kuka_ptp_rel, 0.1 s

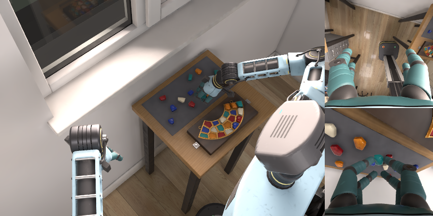R joints 10 78 -41 111 -124 45 114, 444 -356 60, 40 10 -91, -24 97 0, 17, tips 19 -16 132, 19 17 131, -19 12 129, -19 -11 130. L joints 124 50 -105 101 -67 97 -41, 457 219 390, 0 0 -100, 0 -100 0, 112, tips 19 66 131, 19 -66 131, -19 -66 131, -19 66 131. Torso joints 794. Base. Camera 131 406 1366, 27 -41 -87, -81 -58 2

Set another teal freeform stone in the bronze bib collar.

R: PTP_REL {A1 -0.66, A2 2.07, A3 -0.55, A4 0.09, A5 6.09, A6 -1.98, A7 -10.54}
R: GRIP(2.5)
